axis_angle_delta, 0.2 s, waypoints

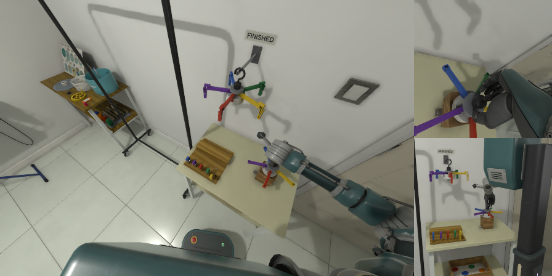R 478 -285 175, -1 0 -100, 57 -82 -1, 41, tips 15 19 125, 21 75 126, 4 75 126, -12 76 122, -28 77 109. Base. Camera 127 5 788, 60 8 -80, 13 -99 0

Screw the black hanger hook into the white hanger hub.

position: 0.1 0.0 0.5; gripper: 4.5; thumb: 0.0 -0.3 0.0; index: 0.0 0.3 0.0; middle: 0.0 0.3 0.0; ring: 0.0 0.3 0.0; little: 0.0 0.3 0.0
base: 0.0 0.0 0.0
